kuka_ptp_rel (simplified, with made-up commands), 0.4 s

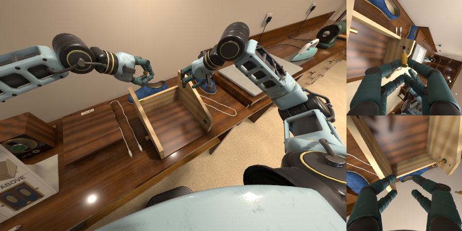R joints 56 58 -35 121 74 -89 -37, 502 -206 282, 47 26 -84, -3 96 28, 31, tips 19 -24 131, 19 24 131, -19 24 131, -19 -24 131. L joints 105 38 -94 104 -81 39 15, 530 -43 333, 37 -71 -60, 43 -44 79, 6, tips 19 11 130, 19 -11 130, -19 -5 128, -19 5 128. Torso joints 753. Base. Camera 126 -22 592, 58 -17 -80, -29 -96 0

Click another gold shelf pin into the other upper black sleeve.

R: PTP_REL {A1 -2.01, A2 10.68, A3 3.22, A4 6.38, A5 0.58, A6 1.24, A7 -9.05}
R: GRIP(31.2)
L: PTP_REL {A1 -4.19, A2 -5.01, A3 -0.81, A4 -4.42, A5 -4.59, A6 -4.50, A7 -29.88}
L: GRIP(0.0)
